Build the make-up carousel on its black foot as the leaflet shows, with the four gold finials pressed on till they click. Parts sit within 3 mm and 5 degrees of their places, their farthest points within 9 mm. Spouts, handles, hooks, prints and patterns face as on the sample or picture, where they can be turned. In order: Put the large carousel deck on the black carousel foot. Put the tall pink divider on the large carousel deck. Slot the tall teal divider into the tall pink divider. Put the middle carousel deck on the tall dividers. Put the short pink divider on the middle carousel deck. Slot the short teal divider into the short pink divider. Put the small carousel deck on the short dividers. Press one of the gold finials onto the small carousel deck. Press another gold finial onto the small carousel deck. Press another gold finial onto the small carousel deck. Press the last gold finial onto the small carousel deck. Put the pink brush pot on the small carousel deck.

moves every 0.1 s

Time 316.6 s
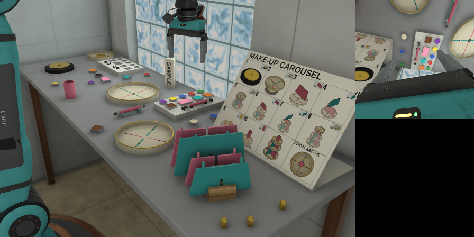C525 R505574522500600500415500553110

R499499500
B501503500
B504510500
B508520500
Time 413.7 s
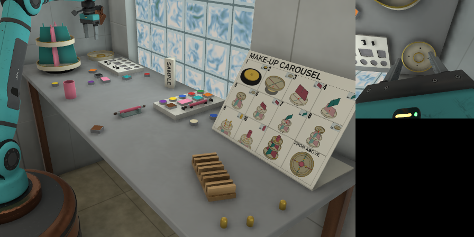C525 R378597713499600498419501558068

R526549537501477499500
R520540527501483499500
R513531518501488500500
R507517508
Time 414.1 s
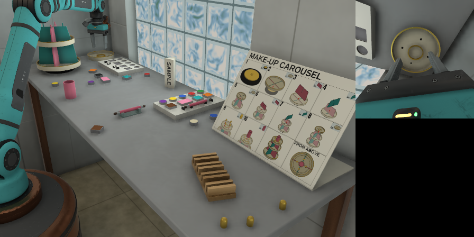C525 R385613724500600498408501538068

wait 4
R500499499
R499499499
hold
hold
hold
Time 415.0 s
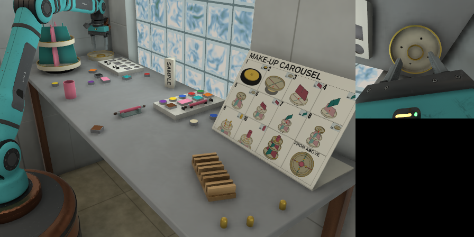C525 R386615725500600499407500536068

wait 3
R500505500501500500500
R500512500
R500518500
R500520500
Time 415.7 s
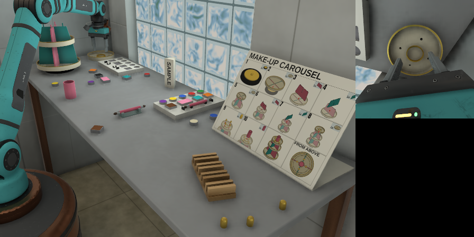C525 R386617726500600499407500536068

R500518500
R500516499
R500510499
hold
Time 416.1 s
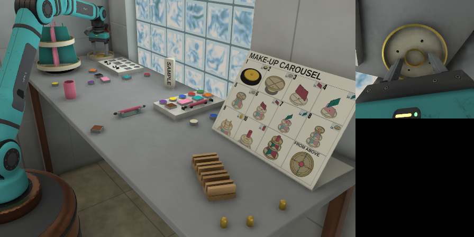C525 R386625726500600499407500536068

hold
hold
R501498498501501500460
R501498498501501500460
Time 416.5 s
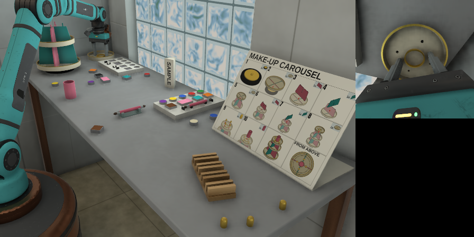C525 R386625726500600500407500536056

R501498498500500500460
R500498499500500500490
R500498499500500500490
R500498499500500500490
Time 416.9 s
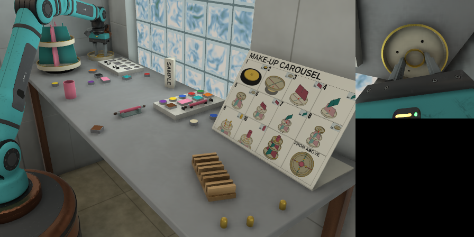C525 R386625726500600500407500537050

R500498499
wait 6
R500497499
hold
hold
R500486498
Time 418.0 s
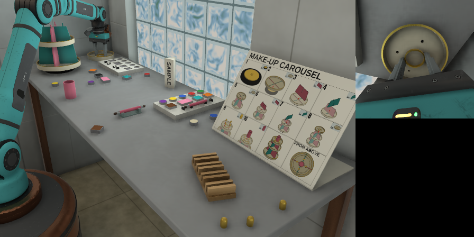C525 R386625726500600500407500537050

R500473497
R497456493
R492444487
R485435476
